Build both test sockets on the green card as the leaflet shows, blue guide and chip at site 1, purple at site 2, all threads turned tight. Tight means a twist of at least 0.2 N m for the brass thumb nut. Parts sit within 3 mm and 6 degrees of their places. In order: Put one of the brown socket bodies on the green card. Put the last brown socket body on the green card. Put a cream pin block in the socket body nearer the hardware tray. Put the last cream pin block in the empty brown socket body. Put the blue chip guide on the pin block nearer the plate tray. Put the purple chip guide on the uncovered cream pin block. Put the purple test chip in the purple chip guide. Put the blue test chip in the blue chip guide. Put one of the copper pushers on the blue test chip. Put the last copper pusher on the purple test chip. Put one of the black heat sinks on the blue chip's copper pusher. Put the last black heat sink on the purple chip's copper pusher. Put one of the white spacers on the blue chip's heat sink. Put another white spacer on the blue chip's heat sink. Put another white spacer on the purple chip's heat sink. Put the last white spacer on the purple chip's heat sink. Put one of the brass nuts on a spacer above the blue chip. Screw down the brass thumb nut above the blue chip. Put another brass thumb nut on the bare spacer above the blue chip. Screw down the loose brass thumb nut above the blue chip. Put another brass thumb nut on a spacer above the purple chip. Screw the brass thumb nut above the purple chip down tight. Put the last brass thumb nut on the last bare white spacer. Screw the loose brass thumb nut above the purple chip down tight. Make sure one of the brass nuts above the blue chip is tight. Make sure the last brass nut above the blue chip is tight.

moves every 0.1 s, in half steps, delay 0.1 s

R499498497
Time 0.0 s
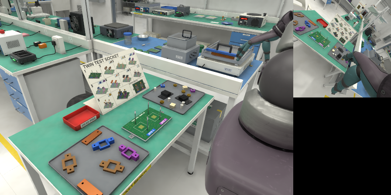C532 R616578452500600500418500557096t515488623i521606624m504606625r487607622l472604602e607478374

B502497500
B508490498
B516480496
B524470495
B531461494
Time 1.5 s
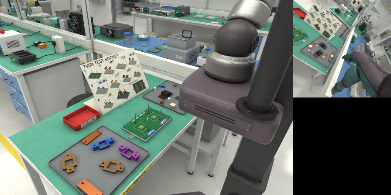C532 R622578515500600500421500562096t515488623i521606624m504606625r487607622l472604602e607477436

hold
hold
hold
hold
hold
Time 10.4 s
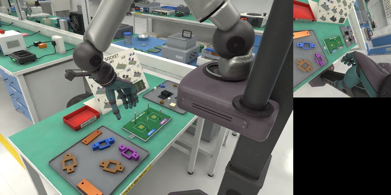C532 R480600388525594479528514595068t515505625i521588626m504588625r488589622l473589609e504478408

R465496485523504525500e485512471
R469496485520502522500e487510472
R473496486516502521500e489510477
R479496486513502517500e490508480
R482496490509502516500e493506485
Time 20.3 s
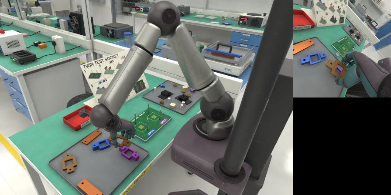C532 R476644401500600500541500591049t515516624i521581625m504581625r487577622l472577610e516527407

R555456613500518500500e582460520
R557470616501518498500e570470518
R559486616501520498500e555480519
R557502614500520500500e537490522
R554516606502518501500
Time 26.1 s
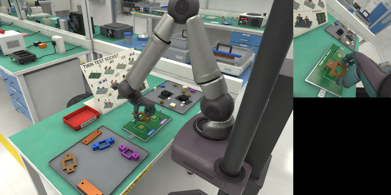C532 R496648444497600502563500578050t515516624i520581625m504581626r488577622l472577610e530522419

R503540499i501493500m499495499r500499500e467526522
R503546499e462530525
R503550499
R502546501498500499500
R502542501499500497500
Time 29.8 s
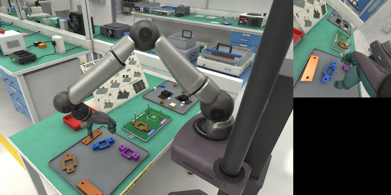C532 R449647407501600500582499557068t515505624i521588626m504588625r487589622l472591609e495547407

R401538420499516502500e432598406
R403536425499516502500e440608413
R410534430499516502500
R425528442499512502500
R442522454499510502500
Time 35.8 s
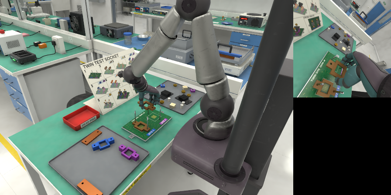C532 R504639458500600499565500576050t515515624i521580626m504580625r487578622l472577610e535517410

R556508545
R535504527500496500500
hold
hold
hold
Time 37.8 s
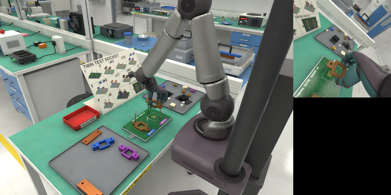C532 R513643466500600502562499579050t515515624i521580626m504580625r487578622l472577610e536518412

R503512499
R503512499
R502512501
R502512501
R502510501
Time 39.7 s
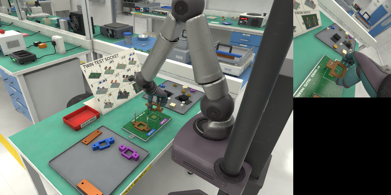C532 R513647466500600502562499579050t515515625i521580626m503580625r488578621l472577610e532519414

R503532499
R503540499
R503546499
R503550499t501510499
R502548501e460528524
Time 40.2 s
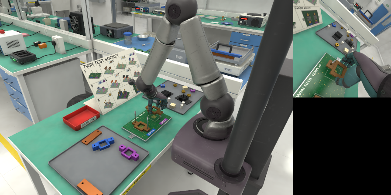C532 R513654466499600501562500579050t515515625i521580626m503580625r488578621l472577610e527522416

R502542501e465526521
R502534501499500502500e472522518
R503524499
R503514499
hold
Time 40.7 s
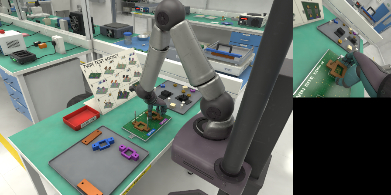C532 R513663466499600501562500579050t516515625i521580626m503580625r488578621l472577610e519528420

hold
hold
Rt500508499i500496500m500497499
R500498500t500503500i500499500m500499500
Rt500499500i500501500m500501500r500501500l500501500
R500492500t500497500i500503500m500503500r500504500l500504500
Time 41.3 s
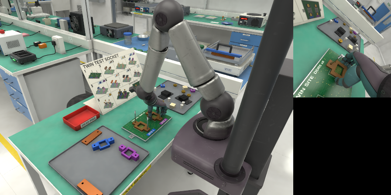C532 R513663466498600501562500579051t516514625i521581626m503581625r488579622l472577610e519528420

R502470501t500495500i500505500m500505500r500506500l500505500
R503442499t500493500i500505500m500505500r500506500l501507500
R504412499t500495500i500502500m501502500
R504392499t500498500l500503500
R508380507l500503500
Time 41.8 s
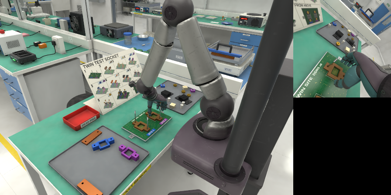C532 R513651466498600501562500579063t515508625i521586626m504586625r488585621l473585610e530521415

R519384517498496499500
R542416543498494499500
R566456566499492497500l500501499
R581496584501492498500l499502499
R585522589501490498500l500500499
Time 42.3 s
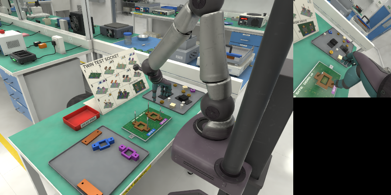C532 R520635473499600500559500581063t515508625i521586626m504585625r488586621l473588609e544515409

R582546586500490500500
R576566580500490500500l500499500
R568576571500492500500e450538580
R559580561501492498500e446544581
R549570547501494498500
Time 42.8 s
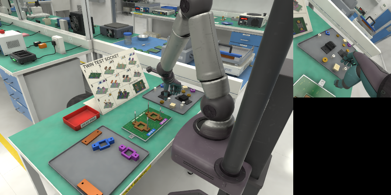C532 R536646490500600500554501584062t515508625i521586626m504585625r488586621l472588609e540518420

R537556534500494500500
R522534521
hold
hold
hold
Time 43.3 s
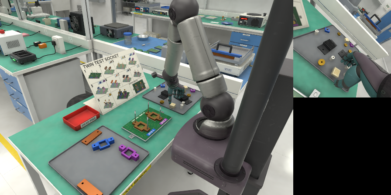C532 R541655496500600499551501586062t515508625i521586626m504585625r488586621l472588609e532525430

hold
R503506499t500509500i500491500m500495500r500495500l500493500
R503514499
R503520499t500504500i500496500m500495500r500495500l500494500
R500520500t499503500i500497500m500495500r500495500l500497500
R502520501i500497500m500499500
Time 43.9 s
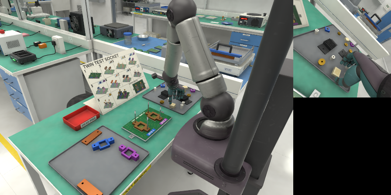C532 R542658496500600500551500586049t516515625i521578626m504580625r488580622l472580609e529527432

R502520501t500510499i499493499m500498500
R503522499t500503500i500498500m500498500
R501522498t500499500i500502500
R501522498
R502520501i500502500
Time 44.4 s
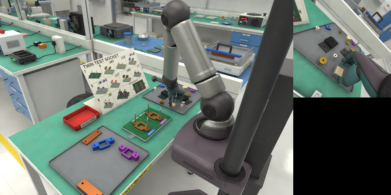C532 R542662496500600499551500586041t515520625i521574626m504577625r488577622l472579609e526530434

R502514501502500501500
hold
hold
hold
hold
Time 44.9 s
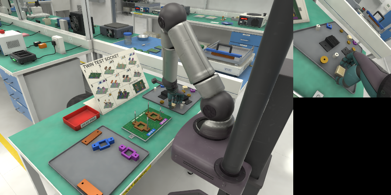C532 R541664496500600500551500586044t515517625i521576626m504576625r488577622l472579609e524532435

Rt501507500i500493500m500494500r500494500l500493500
Rt501504500i500498500m500499500r500493500
Rt501515497i500493498m500497499r500494500
Rt503529492i499487497m500493498r500495500l500496500
Rt504537487i499482495m500490497
Rt503527490
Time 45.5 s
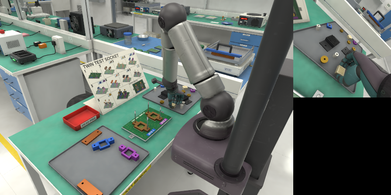C532 R541664496499600500551500586027t515529623i521569624m504572624r488570622l472572609e524532435

Rt503526490i500481495m500491498r500498500l500498500
Ri500480495m500490498r500498500l500497500
Rt503527489i500480494r500497500
Rt503526490i499481494
Rt502524491i499482495m500491497
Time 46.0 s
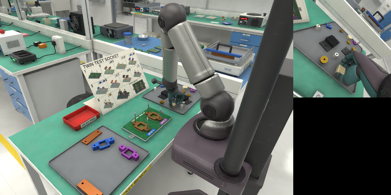C532 R542664496500600500551500586024t515530623i521569625m504570625r488565622l472567609e524532435

Rt502522493i499484496m500492498
Rt502520493i500485496m501493498
R501488498t502518494i500486496m501494498
R501470498t501516495i500487497
R499442497t501515495i499488497
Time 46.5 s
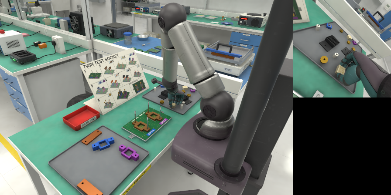C532 R541664496500600500551500586025t515530623i521569625m505570625r488564622l472567609e524532435

R498416495500502500500
R484402479500504500500i499489497m500495498
R467400461500508500500t502516495i500488497
R448408443498508499500t502518494i500487496m500494498
R435418432498508499500t502520494i500485496m500493498r500499500l500498500
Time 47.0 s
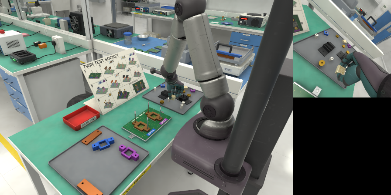C532 R538646493500600501553499585025t515529623i521569625m504570625r488564622l472567609e536521424

R425430425498508499500
R419448418499508502500
R414466412499510502500
R412486412499510502500
R420516421500508500500t502519494i499487496
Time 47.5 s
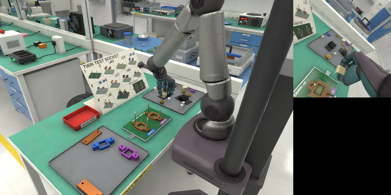C532 R522635477499600501558500581025t515529623i522568625m504570625r488564621l472565609e545515410

R438556440500508500500
R463588461e416534538
R483604481t502518495i499487497m500494499
R494596492
R501580498
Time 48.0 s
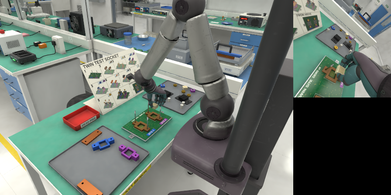C532 R512648467500600501562500579025t515529624i521569625m504570625r488564621l472565609e533519413

R503554499t502517495i500488497
Rt502515495
Rt502514496i500489497m500495498
Rt501513496i499490497
hold
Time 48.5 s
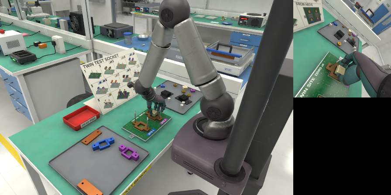C532 R512657467499600501562500579025t515529624i521568625m504569625r488564621l472565609e523525418

R502500501m500496499
Rt502516496m500496499
R502504501496504499500t502517495i500489497m500495499
R502506501495506496500i500488497r500499500
R502510501m500494498
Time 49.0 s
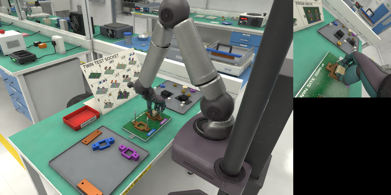C532 R512657467500600500563500578025t515529624i521568625m504569625r488564621l472565609e523525418

R502510501
R502510501
R502510501t501516495i499489497
R502510501
R503510499
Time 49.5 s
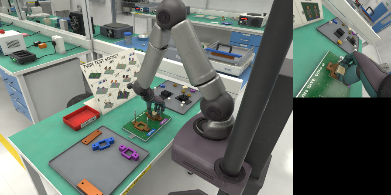C532 R512660467501600498564501577025t515529624i521568625m504569625r488563621l472565609e521527420

R503508499
hold
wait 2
R502500501t500508498i500494499m500497499
Rt500501500i500500501m500499500
R502498501t500498500i500502500m500502500r500502500l500502500
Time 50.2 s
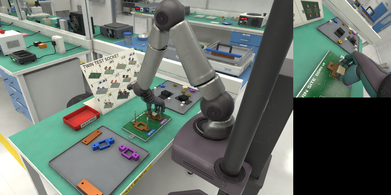C532 R512661467501600499564500577025t515528624i521568625m504569625r488563621l472565609e520528420

R502494501t500497500i500505500m500505500r500505500l500505500
R504472501t500491500i500509500m500509500r500510500l500512500
R504444499t500491500i500508500m500506500r500511500l500512500
R503412499i500503500m500502500r500509500
R504392501500502500500
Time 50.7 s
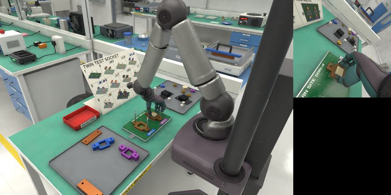C532 R512657467501600499564500577042t515520624i521576625m504577625r488572622l472576609e523525419

R510386514500506500500
R523396531500512500500
R541430559500520500500l501500500
R555468585500522500500
R566498602500524500500e496512547
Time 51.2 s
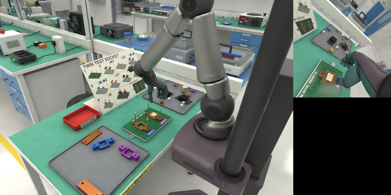C532 R514636471501600499568500573044t515517624i521576625m504576625r488577622l472579609e539516412

R570514608500524500500e487520561
R572520608502524501500
R572524608502526501500
R570526608502524501500
R569528605502524501500
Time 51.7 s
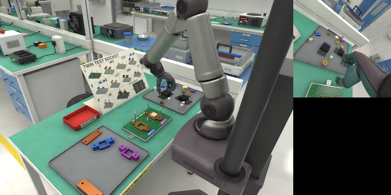C532 R528638493501600498580501560044t515517624i521576625m504576625r488577622l473579609e537520423

R569530605502524501500
R569530605502524501500
R571530606502526501500e503554588
R571530606502524501500e509558588
R571530606502524501500e514562588
